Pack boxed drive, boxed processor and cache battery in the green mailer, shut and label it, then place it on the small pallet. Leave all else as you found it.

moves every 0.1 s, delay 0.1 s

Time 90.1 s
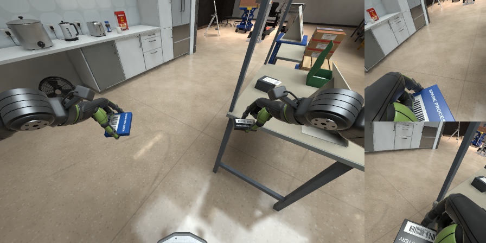C543 R557581336463591515513489599027t512515624i517568625m506545562r490543556l478542550e633561261 L447580334537591516515511402063t515506624i515401626m506455562r490457556l478458551e373550254 E500543

B477476512
B480479510
B483483509
B485486507
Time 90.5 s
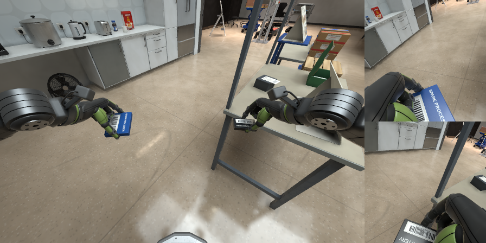C543 R556581336463591515513489599027t512515624i517568625m506545562r490543556l478542550e632561261 L446580334537591516515512402063t515506624i515401626m506455562r490457556l478458551e372550255 E500543

B488489506
B492492504
B495495503
hold
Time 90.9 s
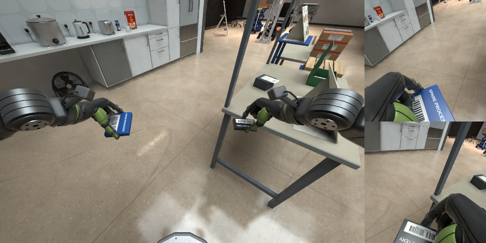C543 R557581336463591516513489598027t512515624i517568625m506545562r490543556l478542550e632561262 L447580334537591516515512402063t515506624i515401626m506455562r490457556l478458551e371550256 E500543

B499497501
B498494501
B496490503
B494485504
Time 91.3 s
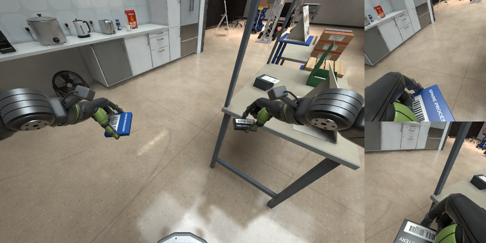C544 R557581336463592515513489599027t512515624i517568625m506545562r490543556l478542550e633561261 L447580334538591516515511402063t515506624i515401626m506455562r490457556l478458551e372550255 E500543

B492480505
B490476507
B488473508
B487469509
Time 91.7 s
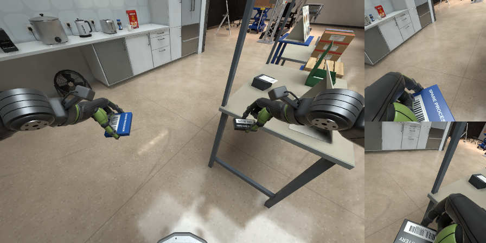C544 R557581336463592515513489599027t512515624i517568625m506545562r490543556l478542550e634561261 L447580334538591516515511402063t515506624i515401626m506455562r490457556l478458551e373550255 E500543

B486465510
B484461512
B482457512
B481454513
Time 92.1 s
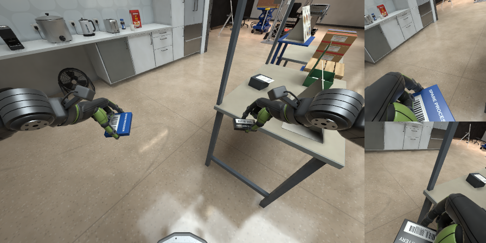C544 R557581336463592515513489599027t512515624i517568625m506545562r490543556l478542551e635561260 L447580334538591516515511402063t515506624i515401626m506455562r490457556l478458551e374550254 E500543

B480451514
B479448515
B478445516
B477443517
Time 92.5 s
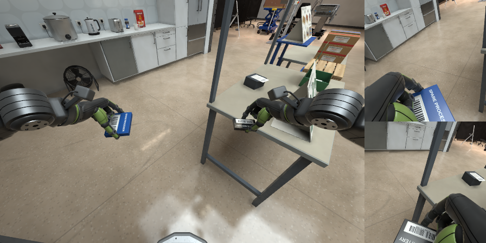C543 R557581336463592515513489599027t512515624i517568625m506545562r490543556l478542550e635561261 L447580334538591516515511402063t515506624i515401626m506455562r490457556l478458551e375550254 E500543

B476441517
B475438518
B475436518
B474435519
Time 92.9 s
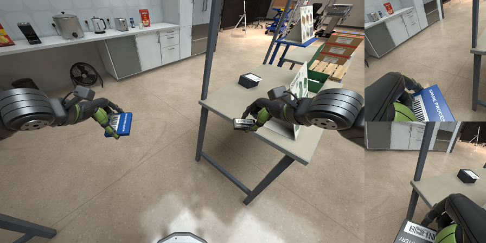C543 R557581336463592515513489599027t512515624i517568625m506545562r490543556l478542550e636561261 L447580334538591516515511402063t515506624i515401626m506455562r490457556l478458551e375550254 E500543

B474433519
B473432519
B473432519
B472432520
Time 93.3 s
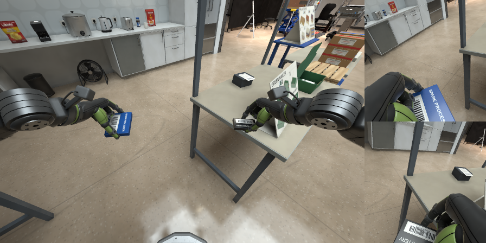C543 R557581336463592515513489599027t512515624i517568625m506545562r490543556l478542550e632561261 L447580334538591516515511402063t515506624i515401626m506455562r490457556l478458551e371550256 E500543

B472431520
B473431520
B473432520
B473433520
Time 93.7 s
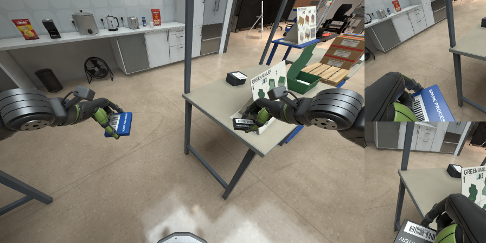C543 R557581336463591515513489599027t512515624i517568625m506545562r490543556l478542550e635561261 L447580334538591516515511402063t515506624i515401626m506455562r490457556l478458551e375550254 E500543

B473433519
B474434519
B475436518
B475438518
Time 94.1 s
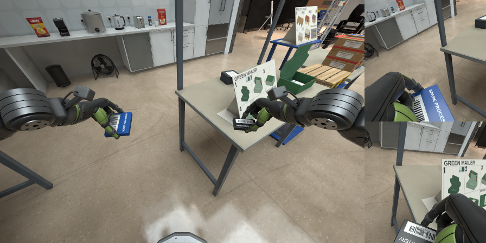C543 R557581336463591515513489599027t512515624i517568625m506545562r490543556l478542550e635561261 L447580334537591516515511402063t515506624i515401626m506455562r490457556l478458551e375550254 E500543

B476440517
B477442517
B478445516
B478448515
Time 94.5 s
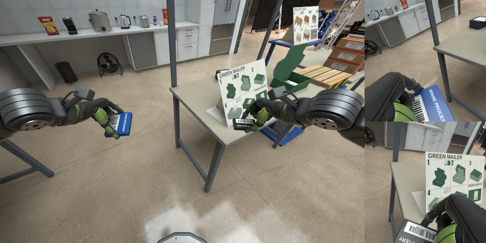C543 R557581336463591515513489599027t512515624i517568625m506545562r490543556l478542550e634561261 L447580334537591516515511402063t515506624i515401626m506455562r490457556l478458551e374550254 E500543

B480450514
B481454513
R499499500 B482457512
B484460512
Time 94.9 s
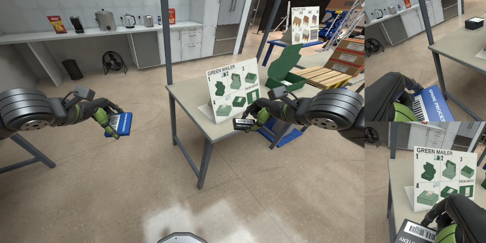C543 R556581336463591515513489599027t512515624i517568625m506545562r490543556l478542550e634561261 L446580334537591516515511402063t515506624i515401626m506455562r490457556l478458551e373550254 E500543

B486464511
B487468509
B488472508
B490476507
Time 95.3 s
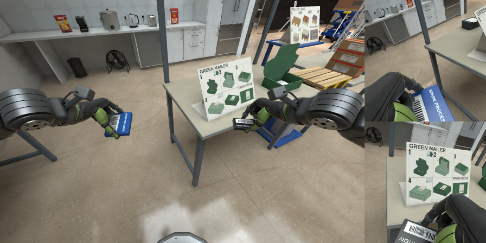C543 R556581336463591515513489599027t512515624i517568625m506545562r490543556l478542550e631561261 L446580334537591516515511402063t515506624i515401626m506455562r490457556l478458551e371550256 E500543

Rt506527495 B492480506
B494485504
B495489503
B497493502
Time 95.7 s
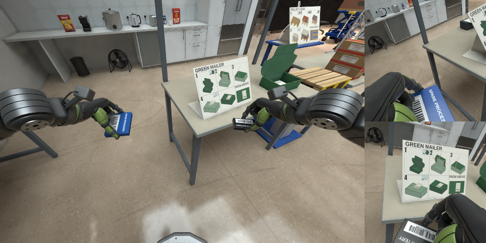C543 R556581336462591515513489599027t514515624i517568625m506545562r490543556l478542550e632561262 L446580334537591516515511402063t515506624i515401626m506455562r490457556l478458551e371550256 E500543

Rt503528494
B501498501
B502495501
B503490502
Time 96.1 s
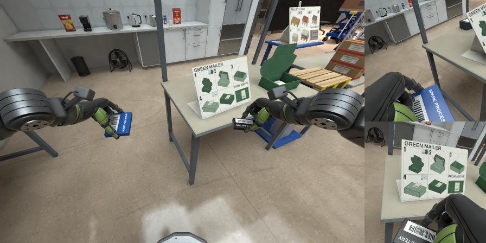C543 R557581336463592515513489599027t514515624i517568625m506545562r490543556l478542550e633561262 L447580334538591516515511402063t515506624i515401626m506455562r490457556l478458551e372550256 E500543

B505486503
Rt502527494 B506482504
B507478504
B509474505
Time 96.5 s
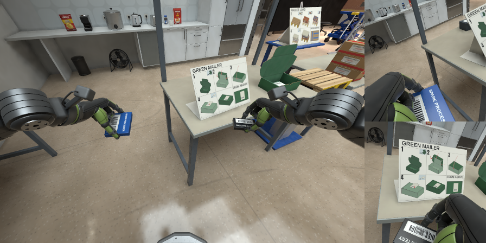C543 R557581336463592515513489599027t513515624i517568625m506545562r490543556l478542550e634561262 L447580334538591516515511402063t515506624i515401626m506455562r490457556l478458551e373550256 E500543

B510470506
B511467506
B512464507
B514460508
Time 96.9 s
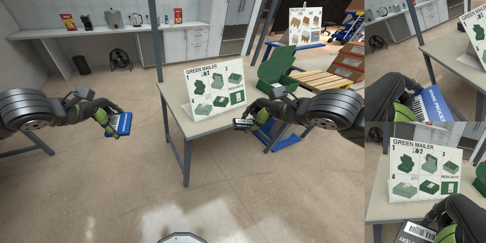C543 R557581336463592515513489599027t512515624i517568625m506545562r490543556l478542550e634561263 L447580334538591516515511402063t515506624i515401626m506455562r490457556l478458551e374550256 E500543

B515456509
B516454509
B517451510
B518448511
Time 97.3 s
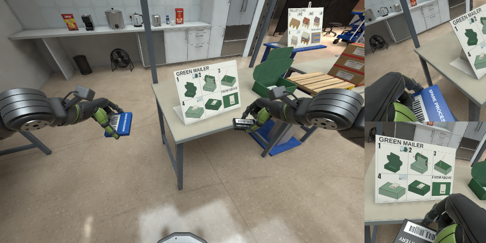C543 R557581336463592515513489599027t512515624i517568625m506545562r490543556l478542550e635561263 L447580334538591516515511402063t515506624i515401626m506455562r490457556l478458551e374550256 E500543

B519445511
B520443511
B520440512
B521438513
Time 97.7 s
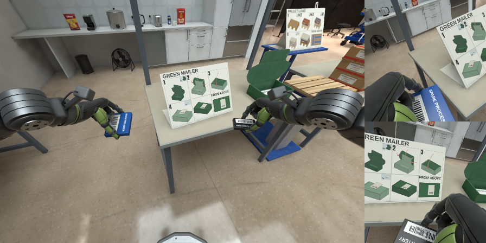C543 R557581336463592515513489599027t512515624i517568625m506545562r490543556l478542550e635561263 L447580334538591516515511402063t515506624i515401626m506455562r490457556l478458551e375550256 E500543

B522437513
B523435513
B523433513
B523432513
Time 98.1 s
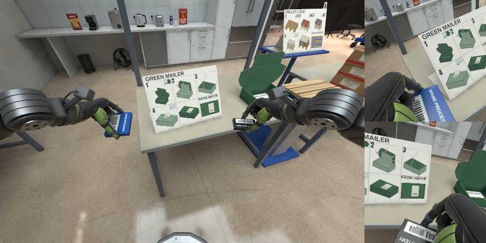C543 R557581336463592515513489599027t512515624i517568625m506545562r490543556l478542551e636561263 L447580334538591516515511402063t515506624i515401626m506455562r490457556l478458551e375550257 E500543

B524432514
B524431514
B524430514
B524430514
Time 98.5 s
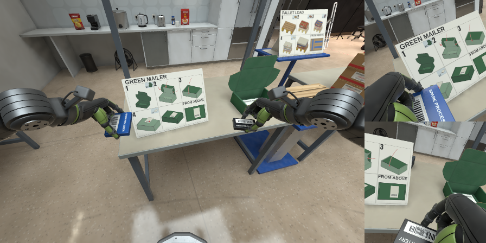C543 R557581336463592515513489599027t512515624i517568625m506545562r490543556l478542550e636561263 L447580334538591516515511402063t515506624i515401626m506455562r490457556l478458551e375550256 E500543

B524430514
B524430514
B524431514
B524432514
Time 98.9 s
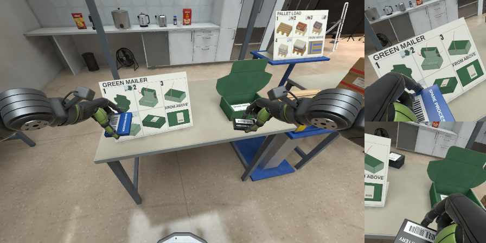C543 R556581336463591515513489599027t512515624i517568625m506545562r490543556l478542550e635561264 L447580334538591516515511402063t515506624i515401626m506455562r490457556l478458551e375550257 E500543

B524432513
B523433513
B523435513
B522437513
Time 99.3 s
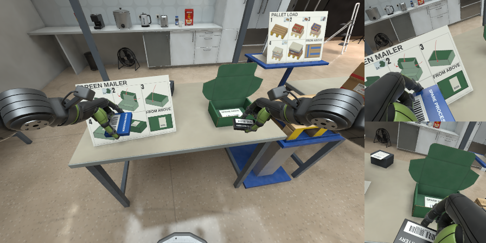C544 R556581336463591515513489599027t512515624i517568625m506545562r490543556l478542551e635561263 L447580334537591516515511402063t515506624i515401626m506455562r490457556l478458551e375550256 E500543

B521438512
B520440512
B520443512
B519445511
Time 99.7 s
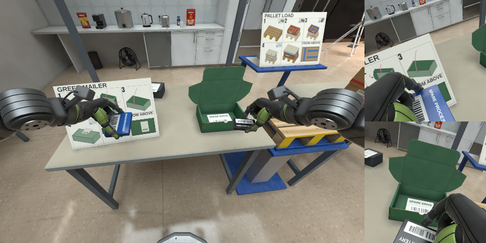C543 R556581336463591515513489599027t512515624i517568625m506545562r490543556l478542550e634561263 L447580334537591516515511402063t515506624i515401626m506455562r490457556l478458551e374550256 E500543

B518447510
B517451510
B516454510
B515457509
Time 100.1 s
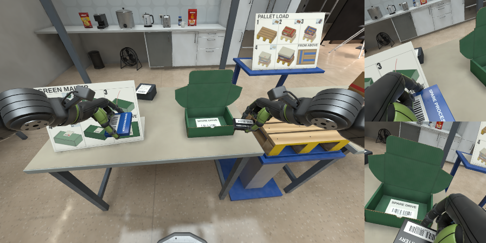C544 R556581336462591515513489599027t512515624i517568625m506545562r490543556l478542551e634561263 L446580334537591516515511402063t515506624i515401626m506455562r490457556l478458551e373550256 E500543

B514459508
B513463507
B511467507
B510471506
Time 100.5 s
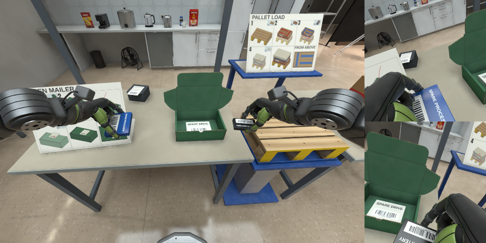C544 R556581336462591515513489599027t512515624i517568625m506545562r490543556l478542550e633561262 L446580334537591516515511402063t515506624i515401626m506455562r490457556l478458551e372550256 E500543

B509474505
B507478504
B506482504
B505486503
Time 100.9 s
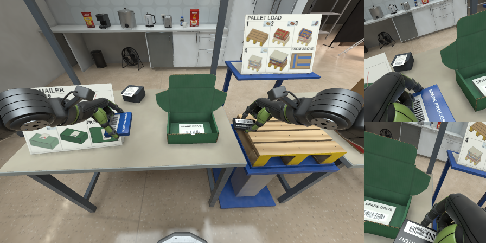C544 R556581336463591515513489599027t512515624i517568625m506545562r490543556l478542550e632561262 L446580334537591516515511402063t515506624i515401626m506455562r490457556l478458551e372550256 E500543

B503490502
B502494501
hold
hold
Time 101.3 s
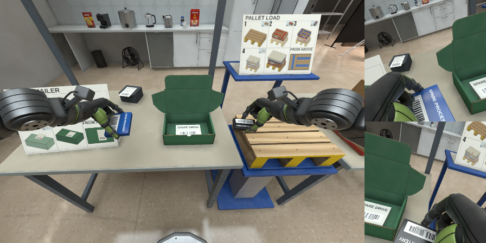C543 R556581336463591515513489599027t512515624i517568625m506545562r490543556l478542550e631561261 L446580334537591516515511402063t515506624i515401626m506455562r490457556l478458551e371550256 E500543

L501500501
L516507510499501500500
L532515520498502499500
L540518525498502499500
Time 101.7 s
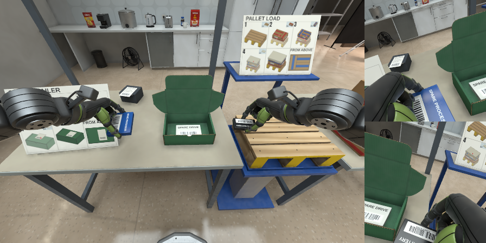C543 R557581336463592515513489599027t512515624i517568625m506545562r490543556l478542550e632561262 L454583339538591514513510401063t515506624i515401626m506455562r490457556l478458551e375550265 E500543

L541518525498502500500
L540518524498502500500
L538518524498502499500e530504540
L538518524498501499500e532503537
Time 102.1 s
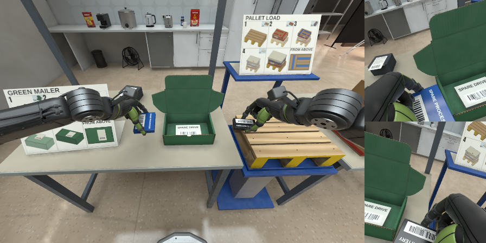C544 R556581336463592515513489599027t512515624i517568625m506545562r490543556l478542550e632561261 L469591349539592510510506401063t515506624i515401626m506455562r490457556l478458551e387552284 E500543

L538517524498501499500e533507534
L539518524498502499500e536509532
L539517525499502499500e538507529
L538518525499502499500
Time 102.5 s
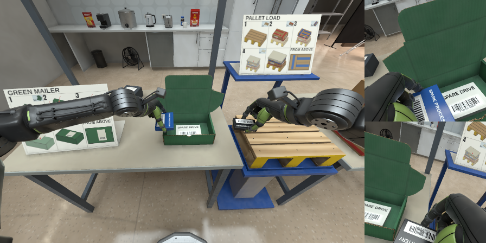C544 R556581336463591515513489599027t512515624i517568625m506545562r490543556l478542550e632561261 L486600360540591505508502400063t515506624i515401626m506455562r490457556l478458551e402555299 E500543

L535516523498502499500
L522509513
hold
hold
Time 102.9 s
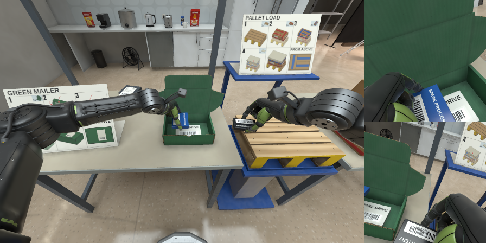C544 R556581336463591515513489599027t512515624i517568625m506545562r490543556l478542550e631561261 L498606368541591502505499400063t515506624i515401626m506455562r490457556l478458551e412558304 E500543

L497497499
L500500502
L510509511
L518520518500501500500
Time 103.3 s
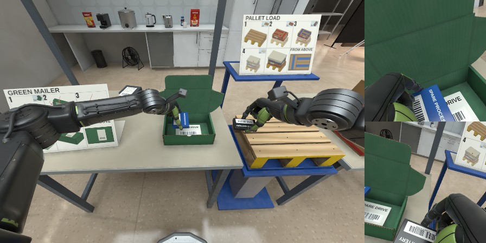C544 R556581336463591515513489599027t512515624i517568625m506545562r490543556l478542550e632561261 L499607369541591502506500400063t515506624i515401626m506455562r490457556l478458551e415559306 E500543

L518528516
L513530511e520517505
L507530505501500500500e513515502
L503529501e510515501
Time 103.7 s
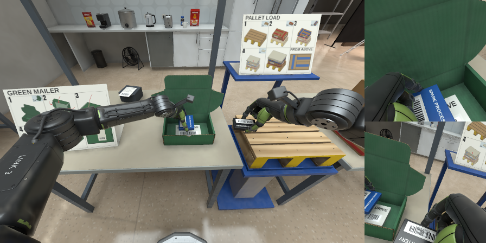C544 R556581336463591515513489599027t512515624i517568625m506545562r490543556l478542551e631561261 L506619376541591501504500400063t515506624i515401626m506455562r490457556l478458551e423566308 E500543

L501525500
L500519499
L499510499
hold
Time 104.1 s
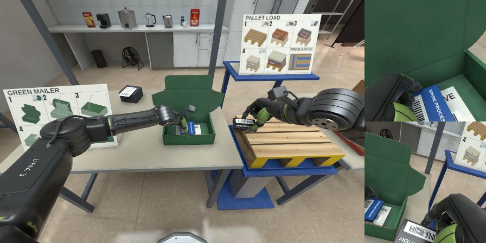C544 R556581336463591515513489599027t512515624i517568625m506545562r490543556l478542550e631561261 L507630376541591502504500400063t515506624i515401626m506455562r490457556l478458551e425571308 E500543

L499499499
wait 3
L498499499
L498500499
hold
hold
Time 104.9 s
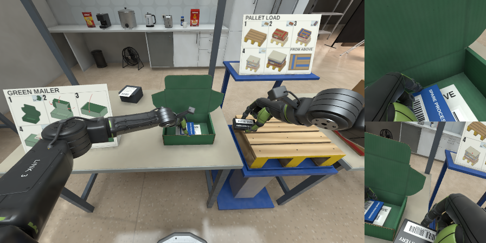C544 R556581336463591515513489599027t512515624i517568625m506545562r490543556l478542550e631561261 L506630376541591502504500400063t516506624i515401626m506455562r490457556l478458551e425571308 E500543

Lt500485502i500514502
L499499500t499500500i500501500
L499498499t500502500i500498500
R496500501 L499496499t500503499i500496499
R484509512499498500500 L498493499t500504499i500496499m500501503r500501502l500501501
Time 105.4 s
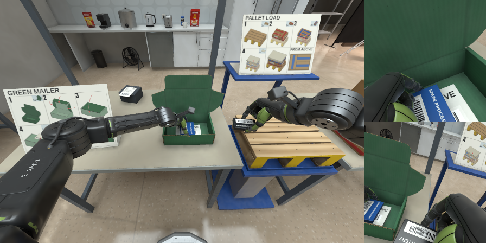C544 R556581336463591515513489599027t512515624i517568625m506545562r490543556l478542550e631562262 L506630376541591502504500400068t516510624i515397625m506455562r490457556l478458551e425571308 E500543

R470518523498497501500 L498487499i500497499m500501507r500502506l501503503
R463523529497496501500 L497473499m500502507r500501504l500501504
R463523530497496500500 L494460497m500500506r500500503l501501503e491478501
R464522529498496500500 L488454489t500499500m500500505r500501505l501501505e483474498
